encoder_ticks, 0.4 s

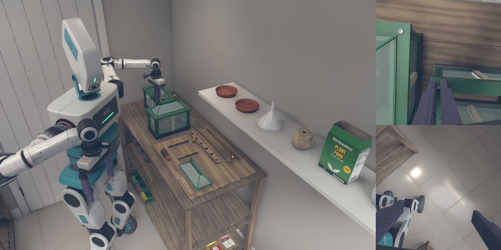R joints 159 73 -130 119 -62 105 -137, 321 -349 343, 0 0 -100, 0 -100 0, 128. L joints 85 132 -87 109 -86 89 -142, 125 615 172, -1 -2 -100, -87 50 0, 8. Torso joints 395. Base. Camera 888 -999 1159, -26 79 -56, 95 32 0
3854,2880,574,3405,1347,3247,494,128,3013,3550,1062,3291,1066,3064,427,8,395,0,0,2048

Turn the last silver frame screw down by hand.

3853,2881,572,3407,1345,3245,495,128,3016,3548,1059,3292,1062,3064,243,18,396,0,0,2048
